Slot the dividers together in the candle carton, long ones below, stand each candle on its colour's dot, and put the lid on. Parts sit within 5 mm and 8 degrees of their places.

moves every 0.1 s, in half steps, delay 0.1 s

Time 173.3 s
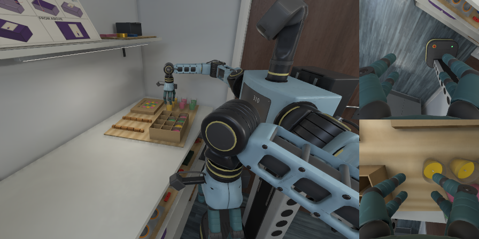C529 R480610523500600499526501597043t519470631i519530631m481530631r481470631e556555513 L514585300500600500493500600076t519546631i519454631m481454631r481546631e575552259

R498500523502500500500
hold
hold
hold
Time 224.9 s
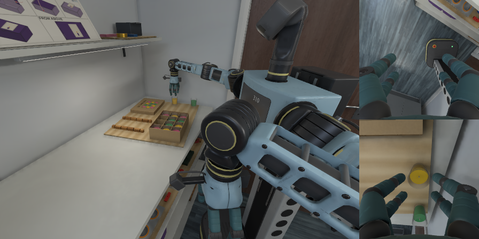C529 R488610563500600500526500597044t518470632i519530631m481530631r481470631e543558509 L514585300500600500493500600076t519546631i519454631m481454631r481546631e575552259

R503532497
R501534498
R501526498
hold
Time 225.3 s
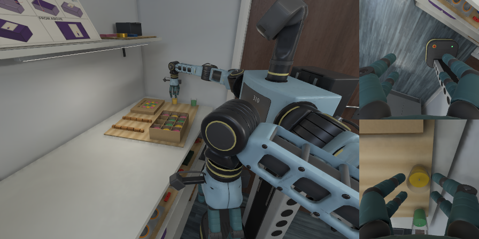C529 R488615562500600500526500597044t518470632i519530631m481530631r481470631e544560509 L514585300500600500493500600076t519546631i519454631m481454631r481546631e575552259

hold
Rt500506499i500495499m500495500r500505500
Ri500495499
Rt500506500i500495500
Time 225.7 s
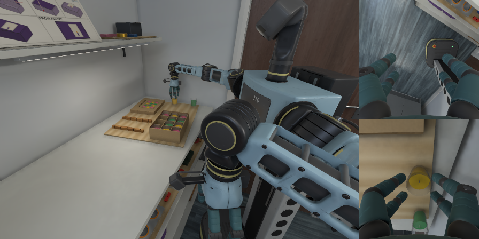C529 R488616562500600500526500597037t518474631i519527631m481527631r481472631e544560509 L514585300500600500493500600076t519546631i519454631m481454631r481546631e575552259

Rt500505500i500496500m500495500r500505500
Rt500504500i500496500m500495500r500505500
Rt501500500i500495500
Rt500499500i500501500m500501500r500504500
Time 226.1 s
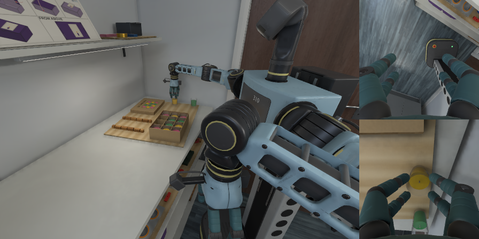C529 R488616562500600500526500597030t519477631i519524631m481524631r481477631e544560509 L514585300500600500493500600076t519546631i519454631m481454631r481546631e575552259

Rt500504499i500496499m500495499r500504499
Rt500507499i500492498m500491498r500508498
hold
Rt500505499i500492498m500491498r500508498
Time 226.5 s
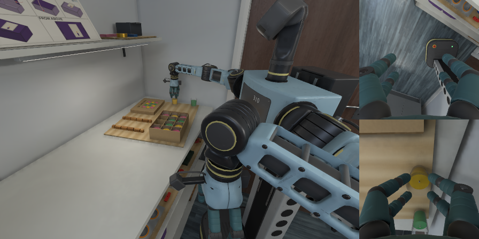C529 R488616562500600500526500597023t519480631i519520630m481520630r481481630e544560509 L514585300500600500493500600076t519546631i519454631m481454631r481546631e575552259

Rt500506499i500492498m500491498r500508498
Rt500506498i500491497m500491497r500509497
Rt500507498i500490497m500489497r500510497
Ri500488496m500488496r500511496
R500498500t499508497i500487496m500487495r500512496
R500486500t499509497i500486495m500485495r500514495
R500468500i500484495m500484495r500515495
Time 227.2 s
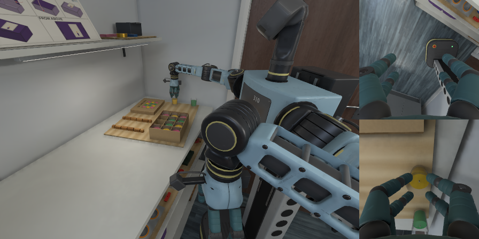C529 R488616562500600500526500597021t519482630i519519630m481519630r481482630e543560509 L514585300500600500493500600076t519546631i519454631m481454631r481546631e575552259

R502438500t499510496i500483494m500483494r500516494
R503410495t499511496i500482493m500482493r500518493
R502392485t499512495i500481492m500480491r500519492
R499392469t499513495i500479492m500479491r500520492
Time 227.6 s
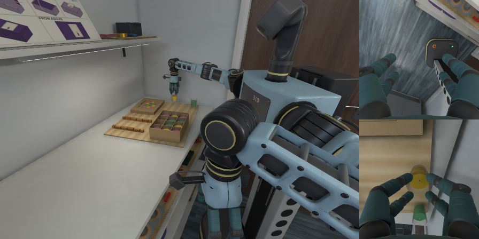C529 R488605562500600500526500597021t519482630i519519630m481519631r481482630e544557509 L514585300500600500493500600076t519546631i519454631m481454631r481546631e575552259

R490418434t499514495i500478491m500478491r500521491
R480450396t499515494i500477490m500477489r500522490
R477476364
R476492345
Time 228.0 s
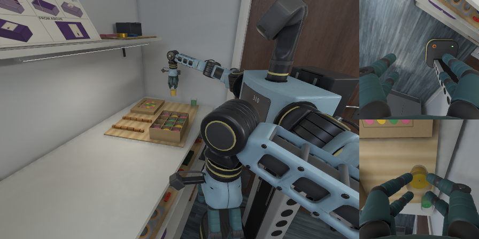C529 R485594550500600501526499597021t519482630i519519630m481519631r481482630e551555512 L514585300500600500493500600076t519546631i519454631m481454631r481546631e575552259

R477500339
R474502337
R474502337
R472502338
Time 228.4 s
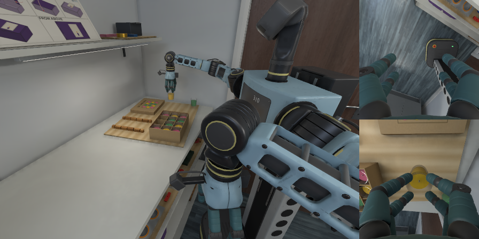C529 R481594526500600501526499597021t519482630i519519630m481519631r481482630e556554513 L514585300500600500493500600076t519546631i519454631m481454631r481546631e575552259

R472502338
R472502338e463508493
R472500338e450510490
R473500340e440510484
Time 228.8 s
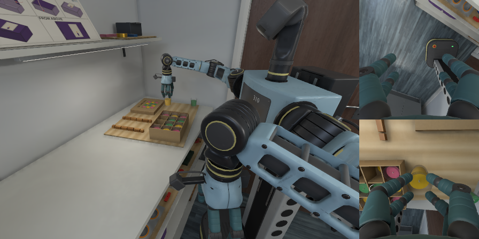C529 R477594501500600501526499597021t519482630i519519630m481519631r481482630e551555512 L514585300500600500493500600076t519546631i519454631m481454631r481546631e575551259

R475500348e433514479
R476500360e435512477
R480500387
R488500417
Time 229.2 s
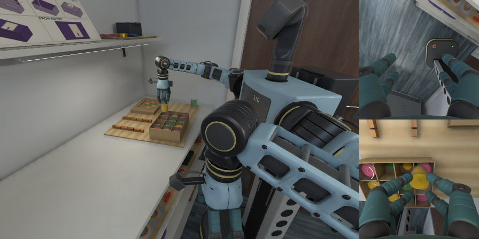C529 R473595479500600501526499597021t519482630i519519630m481519631r481482630e542557509 L514585300500600500493500600076t519546631i519454631m481454631r481546631e575552259

R494500452
hold
R502498491
hold
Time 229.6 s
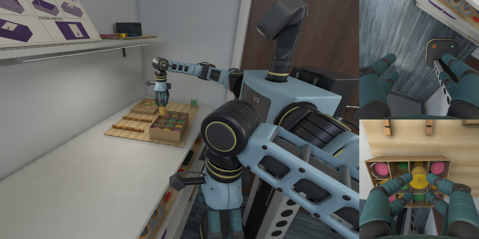C529 R472595473500600500526500597021t519482630i519519630m481519631r481482630e539557507 L514585300500600500493500600076t519546631i519454631m481454631r481546631e575552259

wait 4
R502500501
hold
hold
R500514502
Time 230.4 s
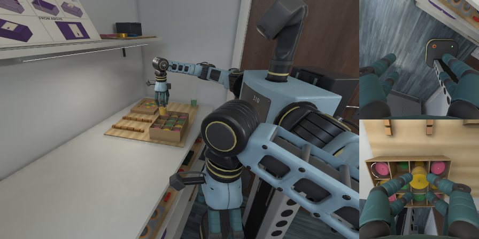C529 R472595473500600500526500597021t519482630i519519630m481519631r481482630e539557507 L514585300500600500493500600076t519546631i519454631m481454631r481546631e575552259

R500530500
R500552500
R502568500
R502576500
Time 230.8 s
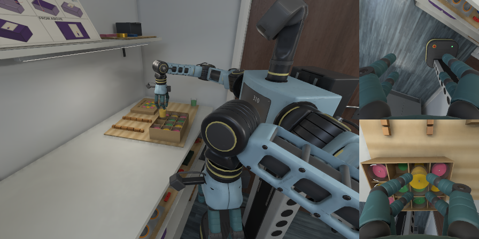C529 R472602473500600500526500597021t519482630i519519630m481519631r481482630e539559507 L514585300500600500493500600076t519546631i519454631m481454631r481546631e575552259

R502576501
R502562501
R504548499m500476489r500523490
R504530499t499510496i500483493m500482493r500517493
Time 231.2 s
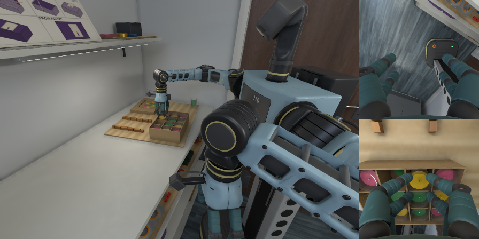C529 R472612473500600500526500597021t519482630i519519630m481519631r481482630e540561508 L514585300500600500493500600076t519546631i519454631m481454631r481546631e575552259

Rt499501499i500495498m500495498r500505498
Rt499495501i500503501m500503501r500496501
R502500500t499494501i500505501m500505501r500494501
Rt499494501m500506501r500494501
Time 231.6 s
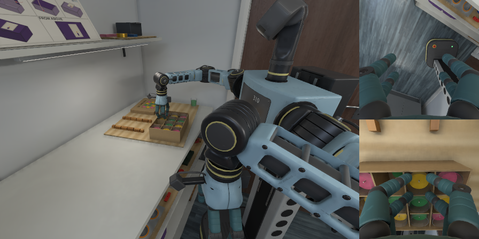C529 R472614473500600500526500597025t518479631i519521631m481520631r481480631e540561508 L514585300500600500493500600076t519546631i519454631m481454631r481546631e575552259

Rt500497500m500504500r500496500
Ri500501500r500499500
Rt500501500
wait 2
R502484500
R505470505m500499500
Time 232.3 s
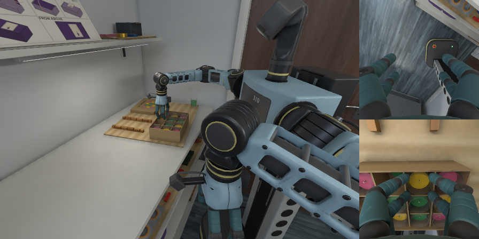C529 R472614473500600500526500597030t518477631i519523631m481524631r481476631e540561508 L514585300500600500493500600076t519546631i519454631m481454631r481546631e575552259

R521460526
R540462554t500494500i500506500m500506500r500494500
R563474587t500493500
R579488610i500506500r500494500
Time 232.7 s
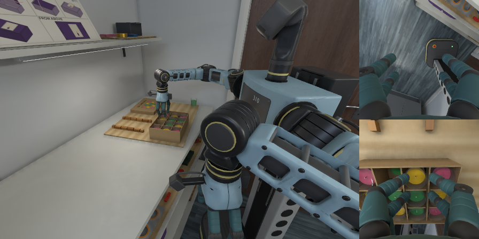C529 R475609478500600500526500597035t518474631i519526631m481526631r481474631e547558511 L514585300500600500493500600076t519546631i519454631m481454631r481546631e575552259

R589498624
R593502627
R594502629
R594502629
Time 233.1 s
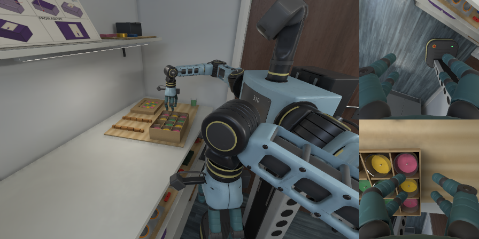C529 R488609497500600500526500597044t518470631i519530631m481530631r481470631e565551514 L514585300500600500493500600076t519546631i519454631m481454631r481546631e575552259

R594502629e595464493
R594502629e586472489
R596502629e579480487
R596502629
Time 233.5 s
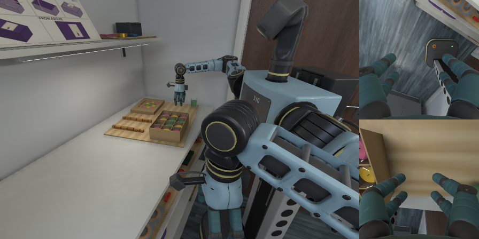C529 R502609517500600500526500597044t518470631i519530631m481530631r481470631e579546513 L514585300500600500493500600076t519546631i519454631m481454631r481546631e575552259

R596502629
R593502627
R590502622
R583502611
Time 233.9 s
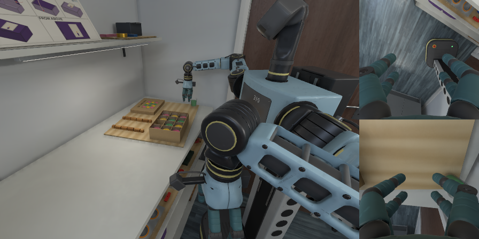C529 R516610537500600499526501597044t518470631i519530631m481530631r481470631e587544511 L514585300500600500493500600076t519546631i519454631m481454631r481546631e575551259

R567502588
R549500564
R528500536
R515498517
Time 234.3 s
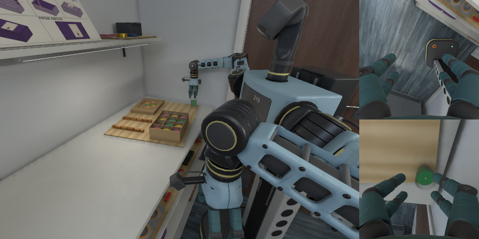C529 R526610551500600499526501597044t518470631i519530631m481530631r481470631e589543511 L514585300500600500493500600076t519546631i519454631m481454631r481546631e575552259

hold
hold
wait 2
R500510500
R500522498
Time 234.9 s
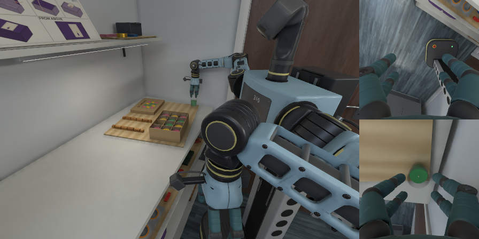C529 R527610553500600500526500597044t518470631i519530631m481530631r481470631e589543510 L514585300500600500493500600076t519546631i519454631m481454631r481546631e575551259

R500534498
R500536498e495512503
R500526500
hold
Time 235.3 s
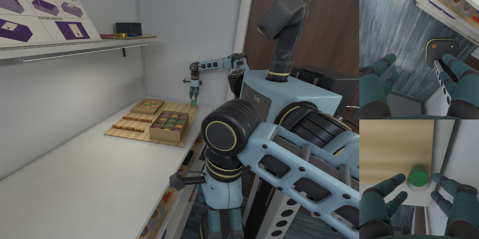C529 R526615553500600500526500597044t518470631i519530631m481530631r481470631e588544511 L514585300500600500493500600076t519546631i519454631m481454631r481546631e575552259

R502504500
Rt500505500i500495500m500495500r500505500
hold
Rt500505500i500495500m500495500
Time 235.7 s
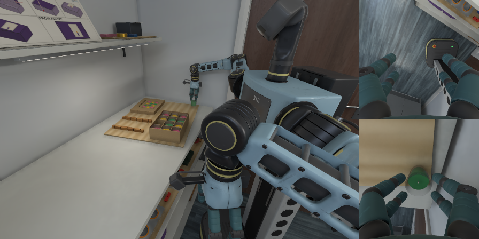C529 R526616553500600500526500597040t518472631i519528631m481528631r481472631e588545511 L514585300500600500493500600076t519546631i519454631m481454631r481546631e575552259

Rt500505500i500495500m500495500r500505500
Rt500505500i500495500m500495500r500505500
Rt501500500i500495500m500498500
Rt500503499i500495499m500495499r500504499
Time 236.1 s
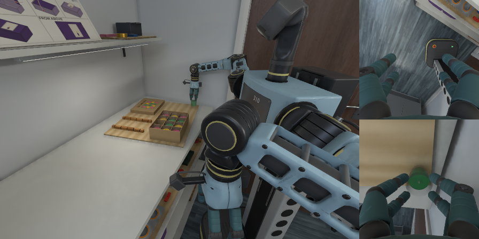C529 R526616553500600500526500597031t518476631i519524631m481524631r481476631e588545511 L514585300500600500493500600076t519546631i519454631m481454631r481546631e575552259

Rt500506498i500491497m500491497r500508497
Ri500492497
Ri500493498r500508498
Rt500505499i500493498m500493498r500507498
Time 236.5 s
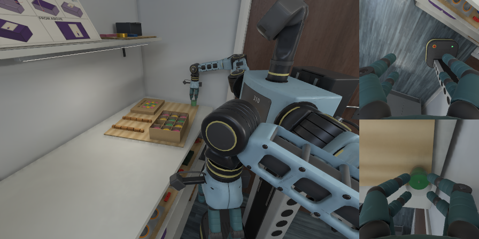C529 R526616553500600500526500597023t519480630i519519630m481519630r481480630e588545511 L514585300500600500493500600076t519546631i519454631m481454631r481546631e575552259

Rt500504499i500493498m500492498r500507498
Rt500505499i500491498m500491498r500509498
Rt500506498i500490497m500490497r500510497
Ri500489497m500489497r500511497
R500500498t500507498i500488496m500487496r500513496
R500486498t500508497i500486495m500486495r500514495
R500466500i500485495m500485495r500515495
R502434500t499510497i500484494m500484494r500517494
R501406496i500483493m500482493r500518493
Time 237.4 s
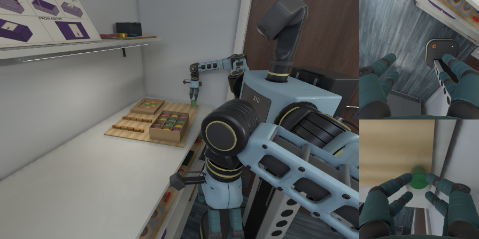C529 R526614553500600500526500597020t519481630i519518630m481519630r481480630e589544511 L514585300500600500493500600076t519546631i519454631m481454631r481546631e575552259

R494390483t499511496i500482492m500481492r500519492
R481394466t499512496i500480492m500480492r500521492e503490497
R458422432t499513495i500479491m500479491r500522491e498496500
R438454400i500478490m500478490r500523490
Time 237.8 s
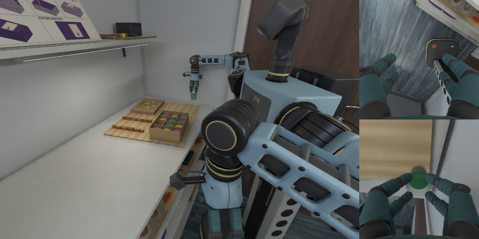C529 R524598550500600500526500597020t519482630i519518630m481519630r481480630e590542510 L514585300500600500493500600076t519546631i519454631m481454631r481546631e575552259

R422480375
R414494363
R413500357
R413500357
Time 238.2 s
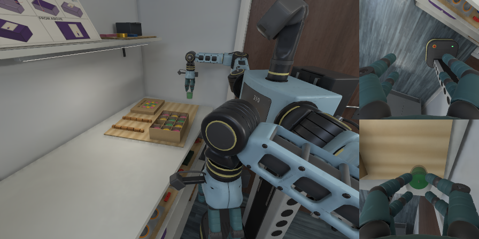C529 R513594532500600501526499597020t519482630i519518630m481519630r481480630e586542511 L514585300500600500493500600076t519546631i519454631m481454631r481546631e575551259

R413500357
R413500357
R411502357
R413502357
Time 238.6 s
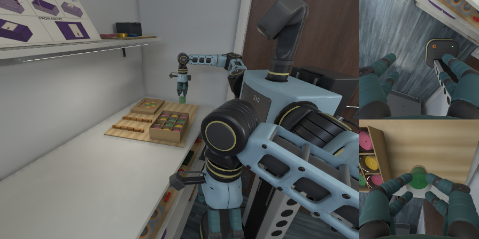C529 R499594510501600501526499597020t519482630i519518630m481519630r481480630e573546514 L514585300500600500493500600076t519546631i519454631m481454631r481546631e575551259

R411500357
R413500357
R413500357
R413500359e358552461
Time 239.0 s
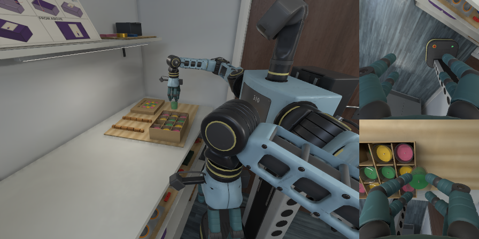C529 R486595488501600501526499597020t519482630i519518630m481519630r481480630e553555513 L514585300500600500493500600076t519546631i519454631m481454631r481546631e575551259

R417498364e366546449
R424498375e379532443
R440496398e405526447
R456498424e432518457
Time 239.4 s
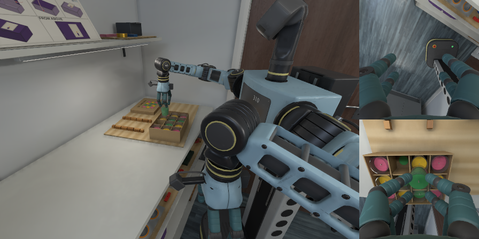C529 R473595467501600500526499597020t519482630i519518630m481519630r481480630e534561504 L514585300500600500493500600076t519546631i519454631m481454631r481546631e575552259

R476498454e460512473
Re480504486
hold
hold
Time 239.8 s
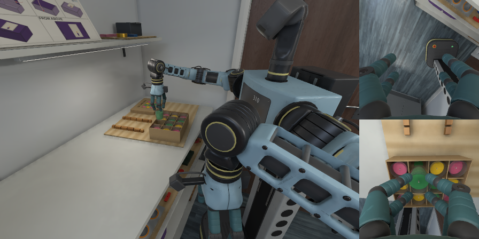C529 R469595459500600500526500597020t519482630i519518630m481519630r481480630e529562501 L514585300500600500493500600076t519546631i519454631m481454631r481546631e575552259

hold
hold
R500514502
R501530504
R501554504
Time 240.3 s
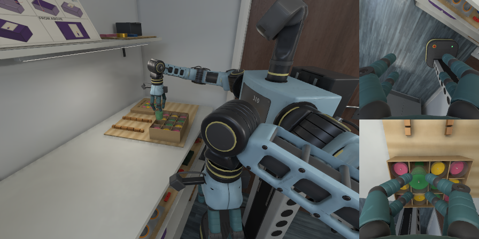C529 R468596459500600500526500597020t519482630i519518630m481519630r481480630e529563501 L514585300500600500493500600076t519546631i519454631m481454631r481546631e575552259

R500570502
R502576501
R502574500
R504562499
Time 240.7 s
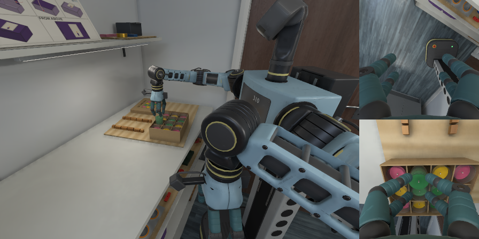C529 R468606460501600500526500597020t519482630i519518630m481519630r481480630e531566502 L514585300500600500493500600076t519546631i519454631m481454631r481546631e575552259

R502548500
R502528500t499509497i500484494m500484494r500517494
R502516501t499501500i500496499m500495499r500505499
Rt499496501i500505501m500504501r500497501
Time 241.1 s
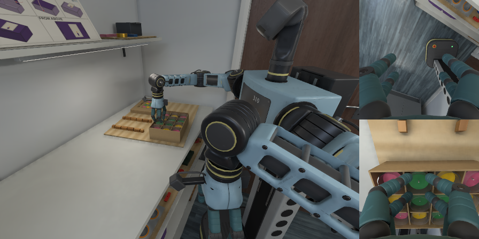C529 R468614460500600500526500597020t519482630i519518630m481519630r481480630e531567502 L514585300500600500493500600076t519546631i519454631m481454631r481546631e575552259

Rt499495501i500506501m500505501r500496501
Rt499494501i500507501m500506501r500495501
Rt500497501i500504501r500497501
Ri500501500m500502500r500499500
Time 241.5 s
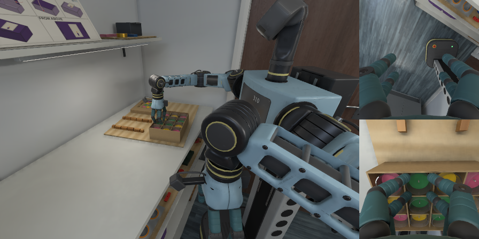C529 R468614460500600500526500597030t518476631i519523631m481523631r481477631e532567502 L514585300500600500493500600076t519546631i519454631m481454631r481546631e575552259

R502498500
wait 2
R502490500
R502480501
R500470508500500502500
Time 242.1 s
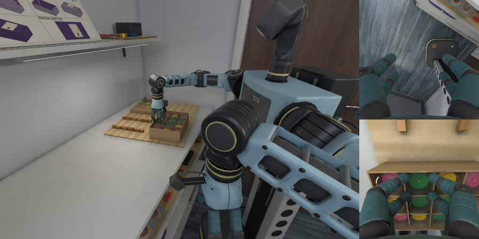C529 R468614460500600500526500597031t519476631i519523631m481524631r481477631e531567502 L514585300500600500493500600076t519546631i519454631m481454631r481546631e575552259

R499466519501500504500
R494466534502500508500
R491466548502500510500t500495500i500506500m500505500r500494500
R488474567503502514500t500483500i500518500m500517500r500482500
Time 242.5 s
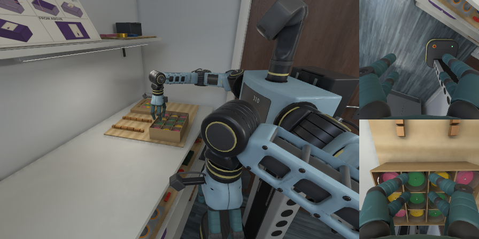C529 R467608464497600501526500597033t519475631i519524631m481525631r481476631e533565503 L514585300500600500493500600076t519546631i519454631m481454631r481546631e575552259

R485484582504502516500t500471500i500529500m500529500r500471500
R482492593506502517500t500471500i500530500m500530500r500470500
R481496599507502519500t500481499
R479496600507502519500
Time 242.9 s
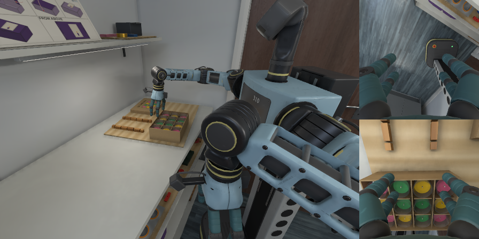C529 R464606477489599503527500596093t519445632i519554632m481554632r481446632e539563507 L514585300500600500493500600076t519546631i519454631m481454631r481546631e575552259

R479498600507502521500
R479496600507502521500
R480496602507502521500
R482496601507504521500
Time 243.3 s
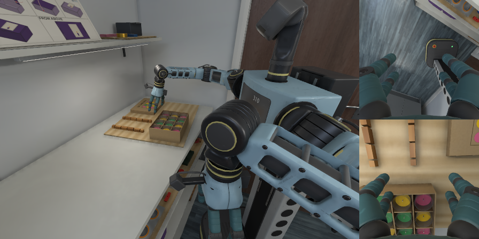C529 R460606492478597506528500596099t519442631i519558631m481558631r481442631e545560510 L514585300500600500493500600076t519546631i519454631m481454631r481546631e575552259

R481496599507504519500
R481496599507504519500
R479498600507502519500
R479498600507502521500
